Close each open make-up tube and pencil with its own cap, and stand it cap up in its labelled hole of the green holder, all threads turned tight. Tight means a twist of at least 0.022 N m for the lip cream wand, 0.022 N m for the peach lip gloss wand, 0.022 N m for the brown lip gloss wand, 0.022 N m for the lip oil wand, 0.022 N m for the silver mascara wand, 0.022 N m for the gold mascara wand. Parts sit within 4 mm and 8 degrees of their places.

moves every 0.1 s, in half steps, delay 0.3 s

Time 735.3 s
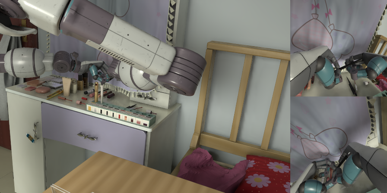C519 R467601606443551565579511561008t524538633i526578636m508554592e527550454 L463607610576560476453525415000t525454634i527432636m509444579e297586579

Rt500503500i500495500
Rt500504500i501495500
Rt500504500i501494500
Rt500504500i500500499
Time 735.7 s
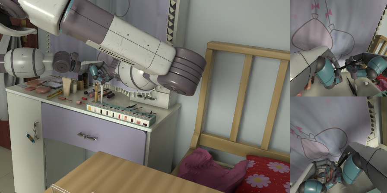C519 R467601606443551565579511561003t524540633i527572636m508554592e527550454 L463607610576560476453525415000t525454634i527432636m509444579e297586579

Rt500501499i500498498
Rt501504497i501495496m500500497
Rt501507496i502491495m500499496
hold
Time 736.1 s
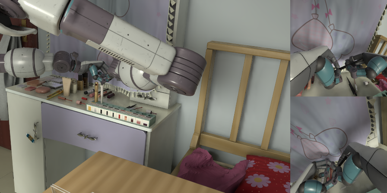C519 R468601606443551565579511561000t524543634i527570636m508554592e528550454 L463607610576560476453525415000t524454633i527432636m509444579e297586579

Rt501508497i502491496m500500496
Ri501491496m500500496
Rm500500496
Rm500500496
